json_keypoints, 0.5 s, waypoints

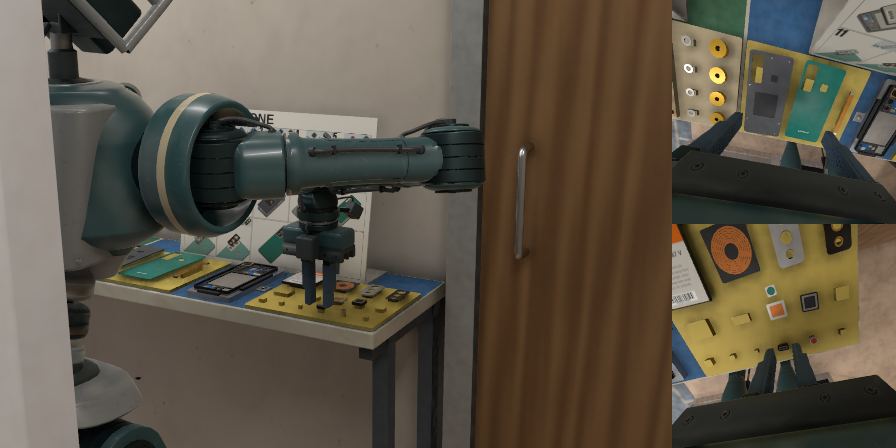R 366 -189 33, 1 0 -100, -1 -100 0, 23. L 426 261 118, 0 0 -100, 1 -100 0, 110. Base. Camera -867 -924 527, 84 48 -25, 49 -87 -1
{"right": {"points": [365.8, -188.9, 152.8, 366.7, -167.0, 32.9, 366.2, -210.5, 32.8]}, "left": {"points": [425.4, 260.4, 238.2, 426.3, 195.7, 118.0, 425.6, 325.7, 118.3]}, "base": [0.0, 0.0, 0.000]}

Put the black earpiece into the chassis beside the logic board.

{"right": {"points": [366.7, -188.5, 146.8, 366.5, -168.5, 26.8, 366.4, -209.0, 26.9]}, "left": {"points": [426.3, 260.9, 239.3, 426.4, 195.9, 119.3, 426.4, 325.9, 119.3]}, "base": [-0.1, 0.2, 0.000]}
